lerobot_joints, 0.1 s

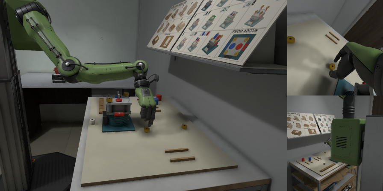R joints 28 42 65 -91 77, 484 -598 875, 0 0 -100, -12 -99 0, 19, tips 15 23 124, 16 70 125, 6 44 74, -10 41 65. Torso joints 721. Base. Camera 172 -1184 1193, 42 86 -30, 91 -42 7
{"j1.pos": 28.0, "j2.pos": 41.6, "j3.pos": 65.0, "j4.pos": -91.2, "j5.pos": 77.2, "grip.pos": 20, "thumb_x.pos": 15.0, "thumb_y.pos": 22.7, "thumb_z.pos": 123.9, "index_x.pos": 15.5, "index_y.pos": 70.5, "index_z.pos": 125.2, "middle_x.pos": 6.5, "middle_y.pos": 43.6, "middle_z.pos": 74.4, "ring_x.pos": -9.8, "ring_y.pos": 40.6, "ring_z.pos": 65.5, "t1.pos": 720.8, "forward.pos": 0.0, "left.pos": 0.0, "turn_left.pos": 0.0}

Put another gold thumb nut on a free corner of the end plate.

{"j1.pos": 27.3, "j2.pos": 42.1, "j3.pos": 63.5, "j4.pos": -89.8, "j5.pos": 78.5, "grip.pos": 20, "thumb_x.pos": 14.4, "thumb_y.pos": 22.8, "thumb_z.pos": 123.9, "index_x.pos": 15.5, "index_y.pos": 70.6, "index_z.pos": 125.2, "middle_x.pos": 6.4, "middle_y.pos": 43.8, "middle_z.pos": 74.5, "ring_x.pos": -9.8, "ring_y.pos": 40.5, "ring_z.pos": 64.8, "t1.pos": 720.8, "forward.pos": 0.0, "left.pos": 0.0, "turn_left.pos": 0.0}
